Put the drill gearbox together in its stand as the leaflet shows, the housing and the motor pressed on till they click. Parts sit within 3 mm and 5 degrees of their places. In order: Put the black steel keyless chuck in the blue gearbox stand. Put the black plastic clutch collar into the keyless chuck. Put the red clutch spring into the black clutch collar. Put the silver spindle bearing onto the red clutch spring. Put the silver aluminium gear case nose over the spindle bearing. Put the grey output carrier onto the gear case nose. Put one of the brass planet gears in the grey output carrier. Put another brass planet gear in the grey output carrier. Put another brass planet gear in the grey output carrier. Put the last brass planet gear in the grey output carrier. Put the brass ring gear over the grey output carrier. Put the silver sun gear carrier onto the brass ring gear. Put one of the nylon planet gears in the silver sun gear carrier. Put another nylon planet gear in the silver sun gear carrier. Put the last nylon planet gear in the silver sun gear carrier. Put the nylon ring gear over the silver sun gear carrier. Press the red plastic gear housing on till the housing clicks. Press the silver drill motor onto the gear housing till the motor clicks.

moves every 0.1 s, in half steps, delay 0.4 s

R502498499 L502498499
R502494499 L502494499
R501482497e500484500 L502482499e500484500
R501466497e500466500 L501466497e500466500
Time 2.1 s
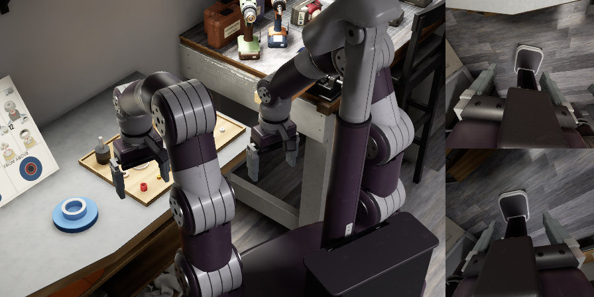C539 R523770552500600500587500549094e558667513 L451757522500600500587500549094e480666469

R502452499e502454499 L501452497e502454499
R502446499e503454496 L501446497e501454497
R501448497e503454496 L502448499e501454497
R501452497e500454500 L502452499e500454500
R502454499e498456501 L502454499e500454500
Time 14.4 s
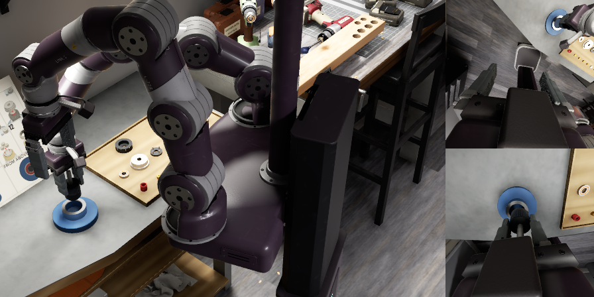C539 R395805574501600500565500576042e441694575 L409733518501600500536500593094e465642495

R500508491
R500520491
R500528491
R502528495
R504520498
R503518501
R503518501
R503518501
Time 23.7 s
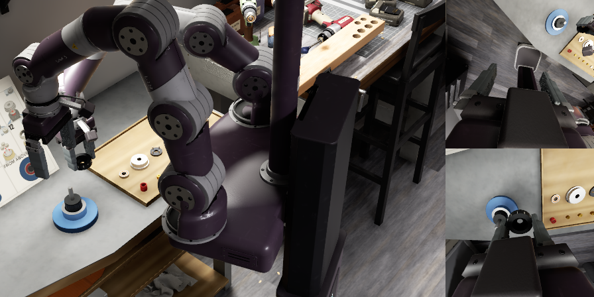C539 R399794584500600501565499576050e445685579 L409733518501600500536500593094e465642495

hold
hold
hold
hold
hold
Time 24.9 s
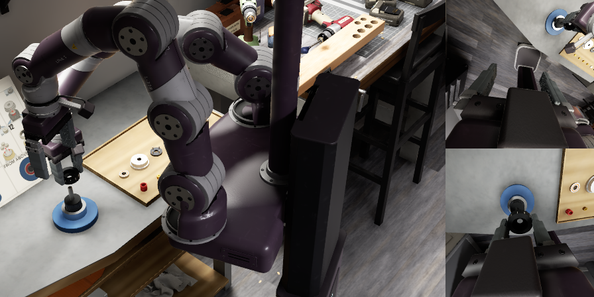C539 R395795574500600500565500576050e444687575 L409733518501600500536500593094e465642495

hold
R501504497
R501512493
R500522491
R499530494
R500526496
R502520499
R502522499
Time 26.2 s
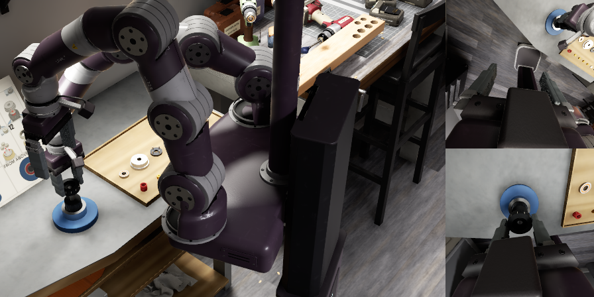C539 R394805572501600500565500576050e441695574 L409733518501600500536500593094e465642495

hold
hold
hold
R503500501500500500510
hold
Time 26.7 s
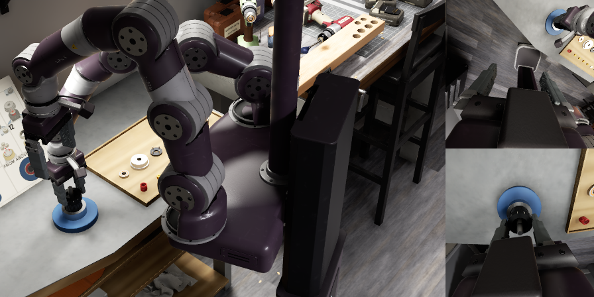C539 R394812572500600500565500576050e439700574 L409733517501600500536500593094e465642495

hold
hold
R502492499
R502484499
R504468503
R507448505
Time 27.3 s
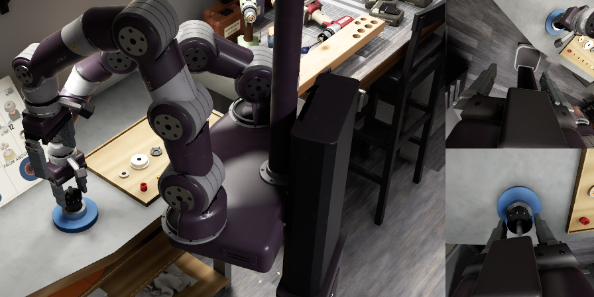C539 R394812572500600500565500576060e439701574 L409733518501600500536500593094e465642495

R518438509
R527438513
R541456522e518444513 Le498502501
R553478528
R564506536500500500475
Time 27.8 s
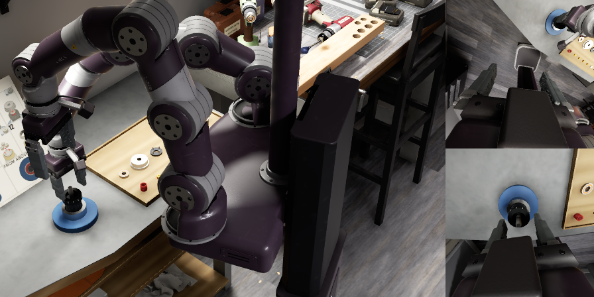C539 R396802573500600500565500576060e442692574 L409733518501600500536500593094e465642495

R574530542
R581548546501500497500
R580554544
R577556543
R579556542
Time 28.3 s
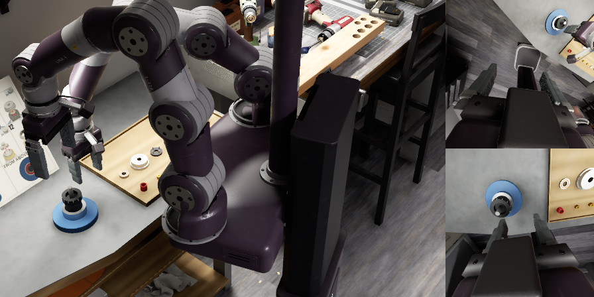C539 R410799581499600500565501576035e447682579 L409733518501600500536500593094e465642495

R573550541
R563542535
R547530525
R533518516
R518508509
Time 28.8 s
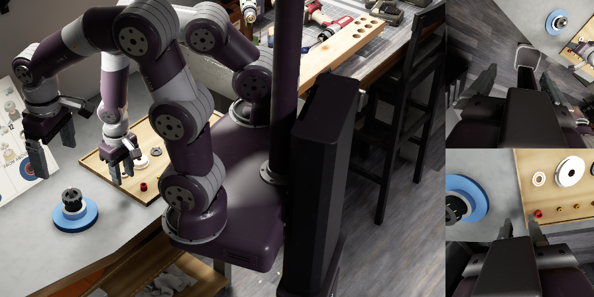C539 R429814592501600500565500576035e447689589 L409733518501600500536500593094e465642495

hold
hold
hold
hold
hold
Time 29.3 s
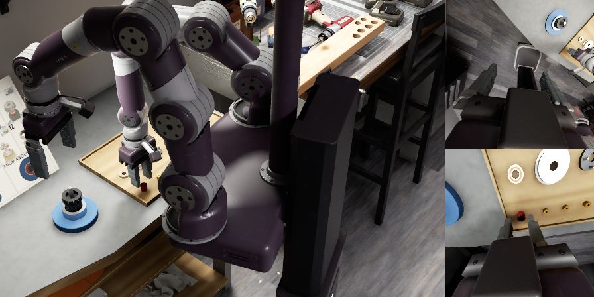C539 R437820596501600500565500576035e447693593 L409733518501600500536500593094e465642495

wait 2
R503504501
R505508502
R508516503
R505522502
R503520501
R502512499
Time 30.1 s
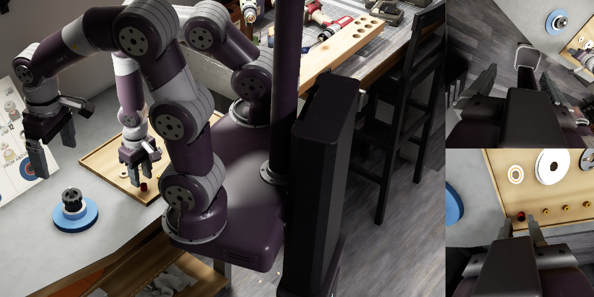C539 R437820596501600500565500576035e447694594 L409733518501600500536500593094e465642495

R502504499
hold
hold
hold
R502498499500500500465
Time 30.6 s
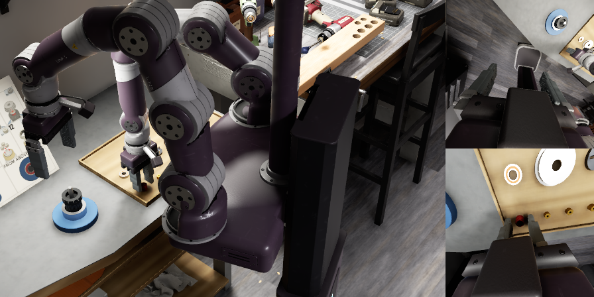C539 R438825597501600500565499576035e447698594 L409733518501600500536500593094e465642495

hold
hold
hold
hold
hold
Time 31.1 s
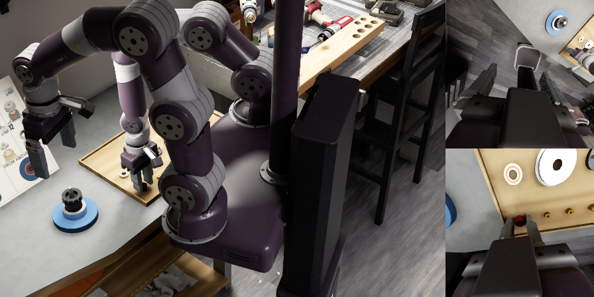C539 R438825597501600500565500576018e447698594 L409733518501600500536500593094e465642495

R501490502
R500476500
R496456497
R489440492
R469428480
R450424470
R435426462500500500500
R425432456
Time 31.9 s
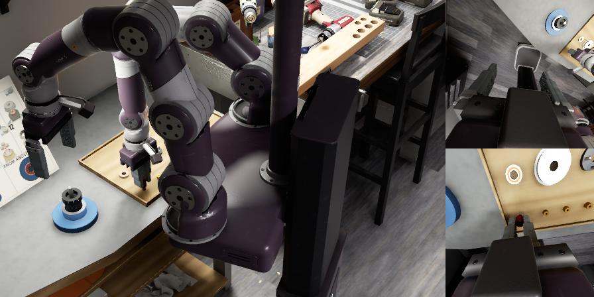C539 R437818597500600500565500576019e449690593 L409733518501600500536500593094e465642495

R421440453
R419444454
R417452453
R417462453
R425480456
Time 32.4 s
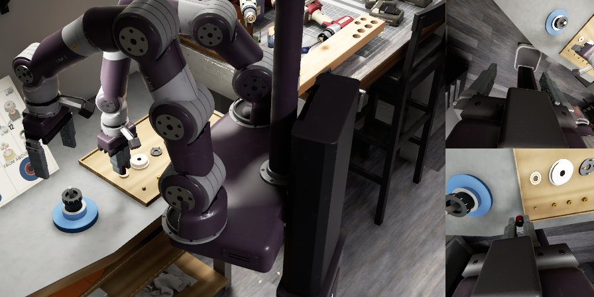C539 R421800588500600501565499576019e451678583 L409733518501600500536500593094e465642495

R438496463
R457508475
R477512487
R493508495
hold
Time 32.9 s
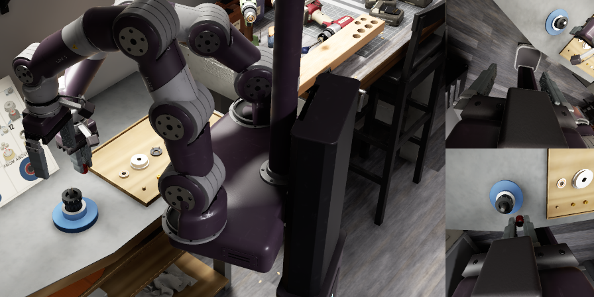C539 R400791576501600501565499576019e446682575 L409733518500600500536500593094e465642495

hold
hold
hold
hold
hold
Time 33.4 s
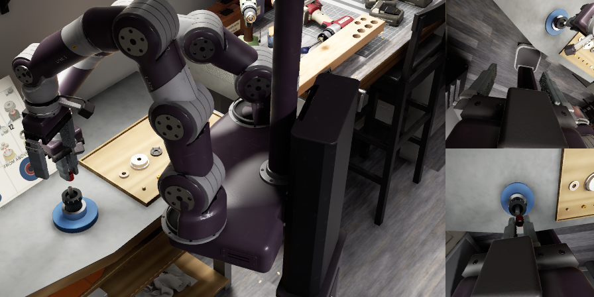C539 R396792573500600500565500576019e445685574 L409733518501600500536500593094e465642495

R500504500
R496510497
R494520497
R494528497
R499526498
R502520499
R503520501
R503524501
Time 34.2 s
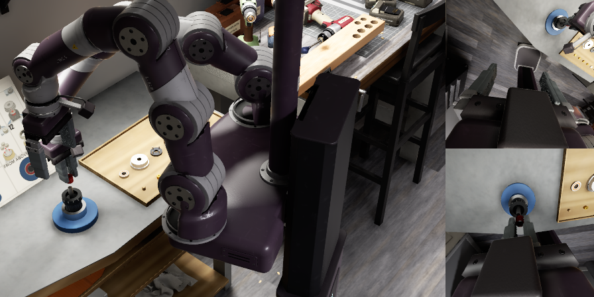C539 R394796573501600500565499576019e443689574 L409733518501600500536500593094e465642495

R503530501
R503534501
R503528501
R503518501
hold
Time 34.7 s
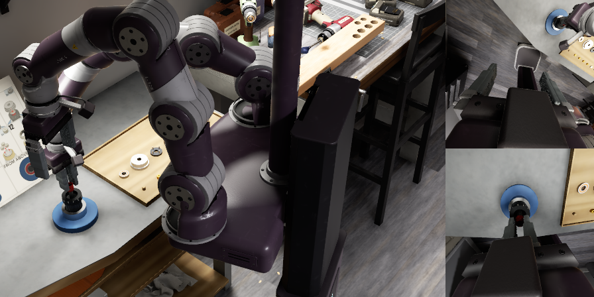C539 R394803572501600500565499576019e441694574 L409733518501600500536500593094e465642495

hold
hold
R500498500500500500510
hold
R503498501
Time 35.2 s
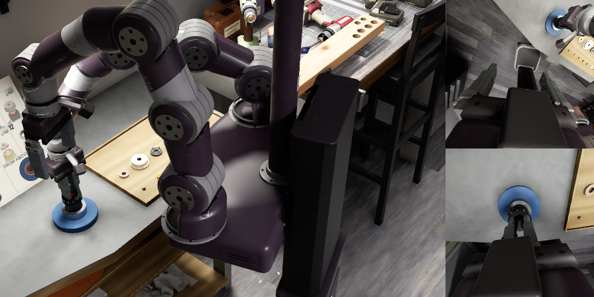C539 R394808572500600500565500576019e440698574 L409733517501600500536500593094e465642495

hold
hold
R502490499
R502478499
R503460501
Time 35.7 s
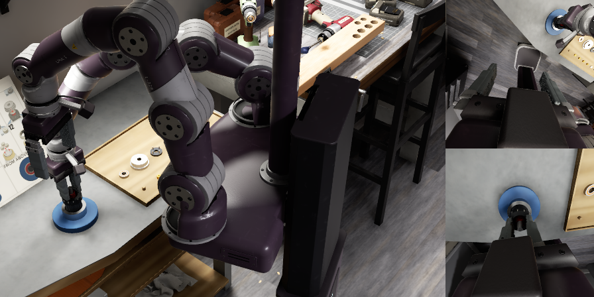C539 R394808573500600500565499576029e440698574 L409733518501600500536500593094e465642495

R505448506500500500511
R512452514
R520466526
R531490542
R540512556
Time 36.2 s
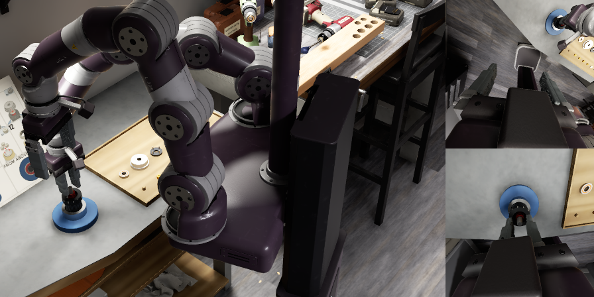C539 R394801573500600500565500576031e442692574 L409733517501600500536500593094e465642495

R550534564
R551548568
R552556570
R552558570
R551558568
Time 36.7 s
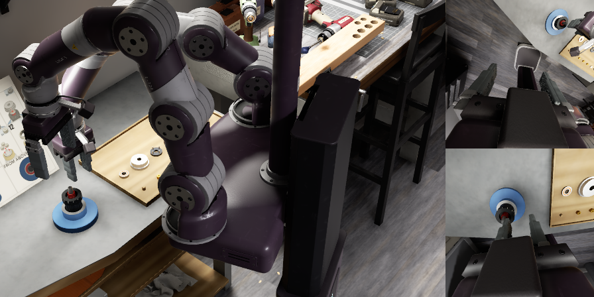C539 R403801584500600500565500576040e445687581 L409733518501600500536500593094e465642495

R549556567
R545548560
R537536548
R527524533
R517514520
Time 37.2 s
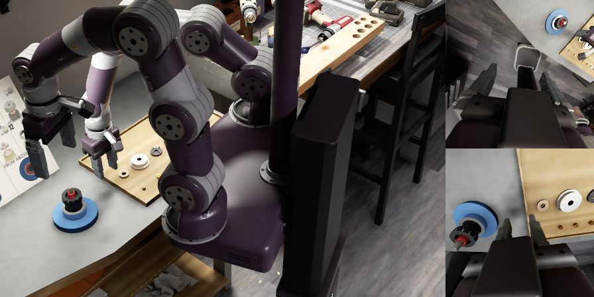C539 R416816602500600500565500576040e445695595 L409733518501600500536500593094e465642495

R507504510
hold
hold
hold
hold
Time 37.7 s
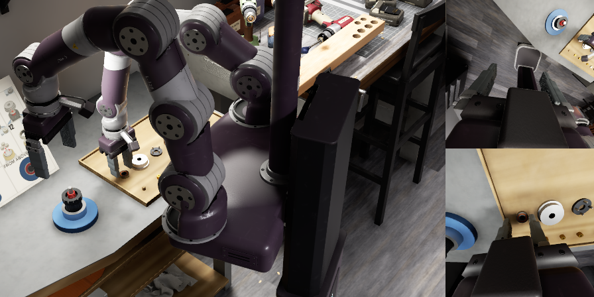C539 R422823611500600500565500576040e446700601 L409733518501600500536500593094e465642495

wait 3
R504502503
R505508504
R506516503
R505520502
R504518503
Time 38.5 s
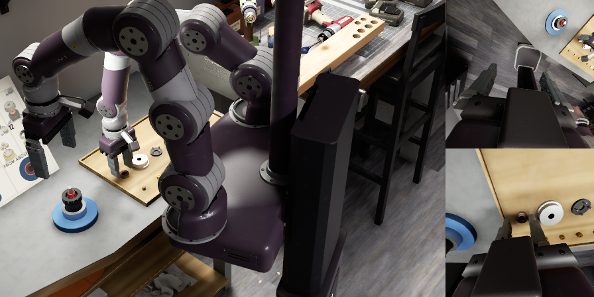C539 R422823611500600500565500576040e446700601 L409733518501600500536500593094e465642495

R503512501
hold
hold
R500498500500500500461
hold
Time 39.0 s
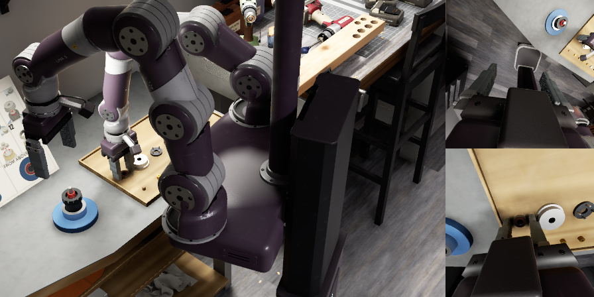C539 R423827612501600500565499576040e445704602 L409733518501600500536500593094e465642495

hold
hold
hold
hold
R501488497
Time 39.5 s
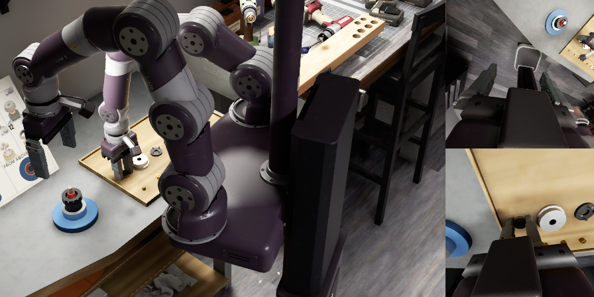C539 R422828612501600500565499576027e445704602 L409733518501600500536500593094e465642495

R498474492
R489456479
R479442464
R465432446
R454428434
R448428426
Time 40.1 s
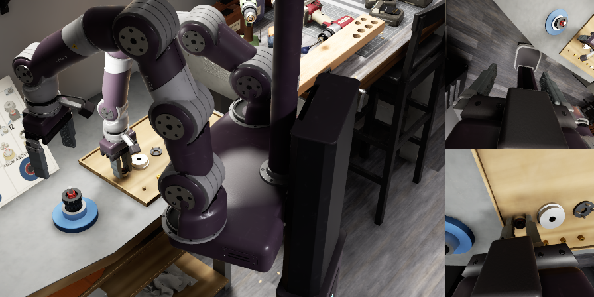C539 R421823610500600500565500576027e446700601 L409733518501600500536500593094e465642495

R447430421
R445432421498500501500
R445438421
R448454426
R455474436
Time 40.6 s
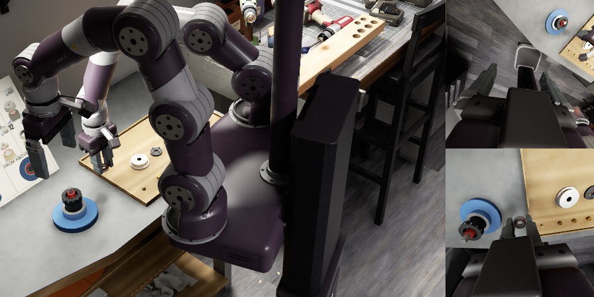C539 R409805593500600501565499576027e446688587 L409733518501600500536500593094e465642495

R469492453
R480500470
R493502486
hold
hold
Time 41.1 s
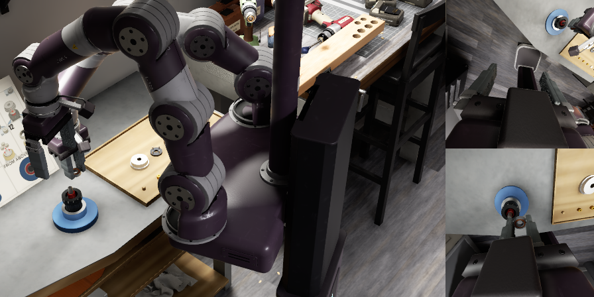C539 R397795576501600501565499576027e444687576 L409733517501600500536500593094e465642495

R503498501
hold
hold
hold
hold
hold
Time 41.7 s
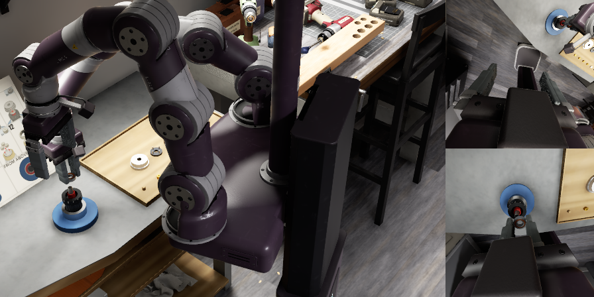C539 R395795574500600500565500576027e444688575 L409733518501600500536500593094e465642495

R499502498
R497510495
R496520493
R497528495
R500524496
R502520499
R503518501
R503520501
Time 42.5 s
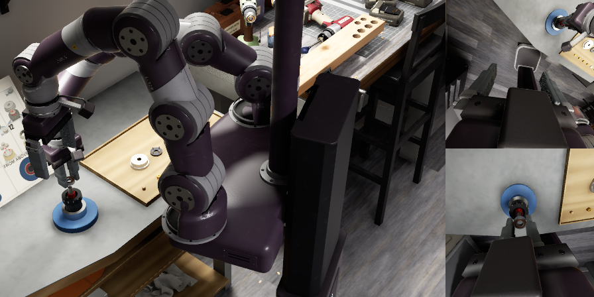C539 R394800573501600500565499576027e442691574 L409733518501600500536500593094e465642495

R503518501
R502514499
hold
hold
R501498502
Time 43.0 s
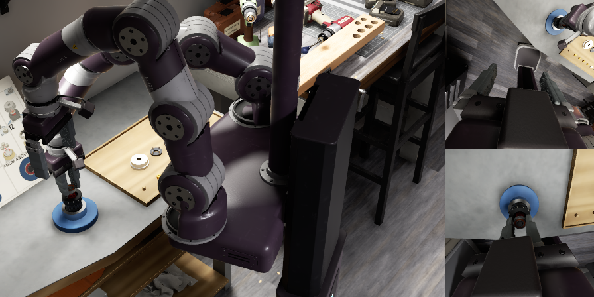C539 R394805572500600500565500576027e441696574 L409733518501600500536500593094e465642495

hold
R503498501500500500510
hold
hold
hold
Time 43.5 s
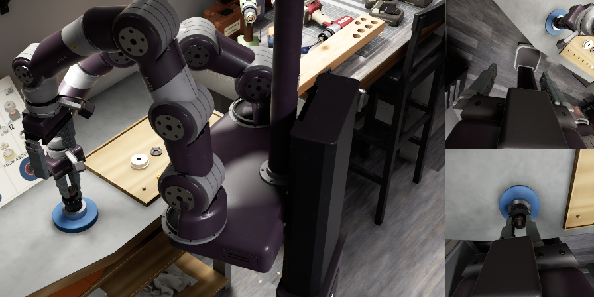C539 R394806572500600500565500576027e441696574 L409733518501600500536500593094e465642495

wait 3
R503490501
R505478504500500500528
R512464514
R524456528
R538460548
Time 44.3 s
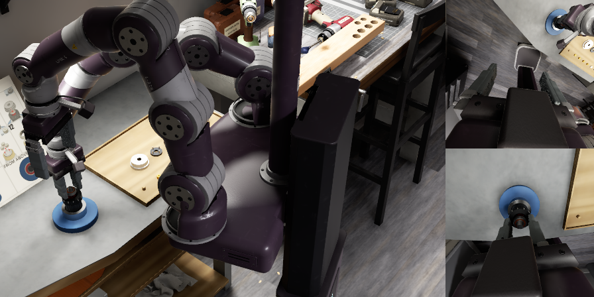C539 R394806572500600500565500576037e441696574 L409733518501600500536500593094e465642495

R551474568
R562490580
R566504587
R567514589
R568522586
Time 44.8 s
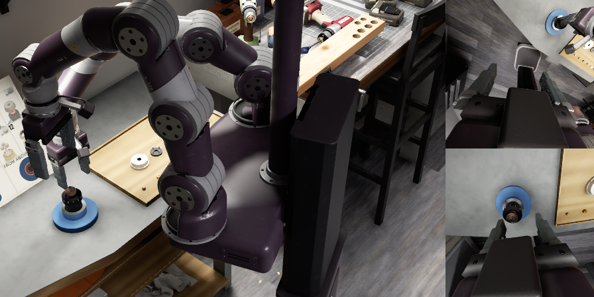C539 R400797580500600500565500576065e446685580 L409733517501600500536500593094e465642495

R567530585
R563536582
R561548578
R553558571
R543560556
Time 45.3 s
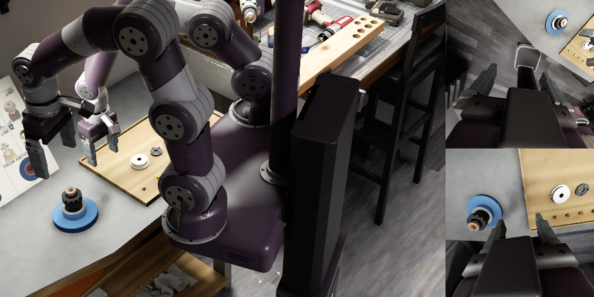C539 R416800602500600500565500576065e451683595 L409733518501600500536500593094e465642495

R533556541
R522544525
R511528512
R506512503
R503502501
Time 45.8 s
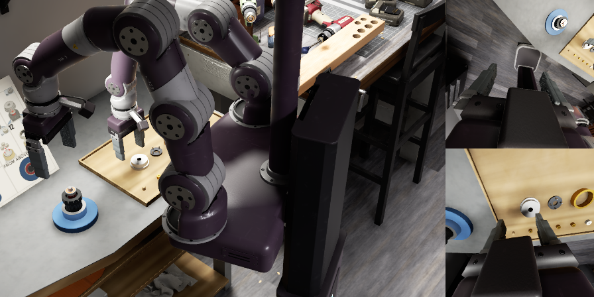C539 R430814620501600499565500576065e453693609 L409733518501600500536500593094e465642495

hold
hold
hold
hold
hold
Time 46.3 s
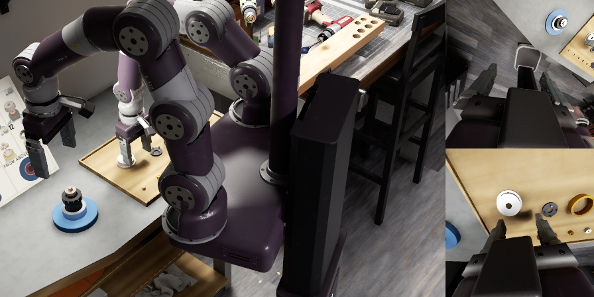C539 R432820623501600500565500576065e452696611 L409733518501600500536500593094e465642495

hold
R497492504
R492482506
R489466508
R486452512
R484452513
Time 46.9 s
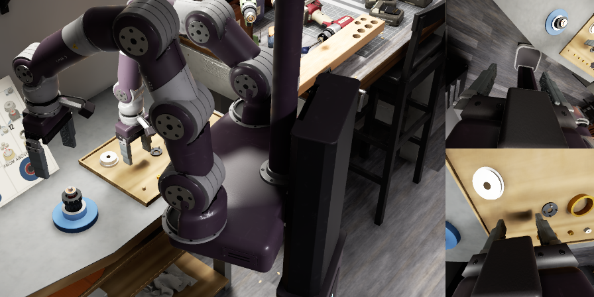C539 R432819623501600500565499576065e452696611 L409733518501600500536500593094e465642495

R484464513
R488484511
R491500509
R496504505
hold
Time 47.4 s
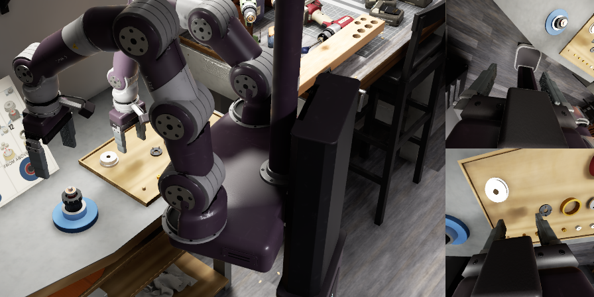C539 R428809626500600500565500576065e454689610 L409733518501600500536500593094e465642495

R500498500
hold
hold
hold
hold
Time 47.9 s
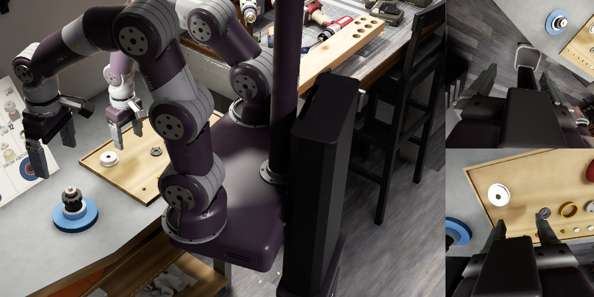C539 R426810628501600500565499576065e454690611 L409733518501600500536500593094e465642495

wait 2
R495500498
R483506498
R467516497
R455528496
R451534496
R453534496
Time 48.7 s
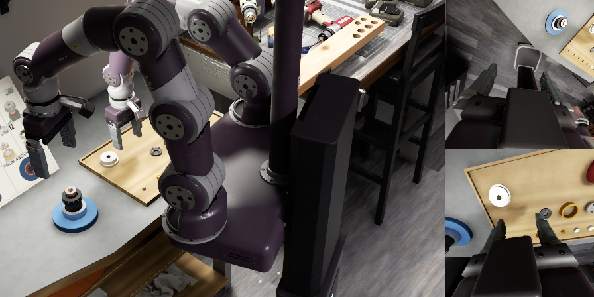C539 R424810628500600500565499576065e453691611 L409733518500600500536500593094e465642495

R466526495
R478516498499500503500
R493508499
hold
R502498499
